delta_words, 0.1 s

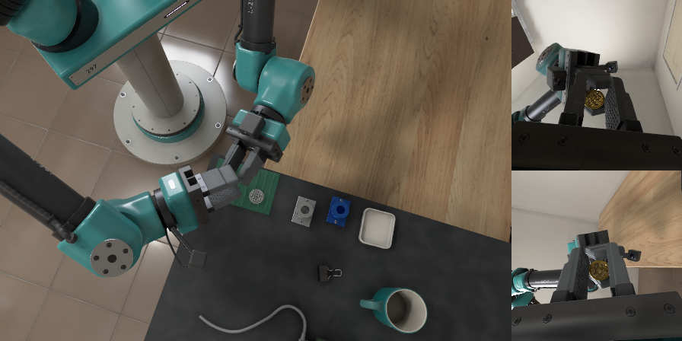R -47 584 141, 90 13 42, 7 90 -43, 24. L -36 608 167, -49 3 -87, 83 -31 -47, 24. Camera 833, -1 96 27, 100 1 0

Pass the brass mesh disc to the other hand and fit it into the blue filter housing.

R right 0 close 3 L right 0 open 15
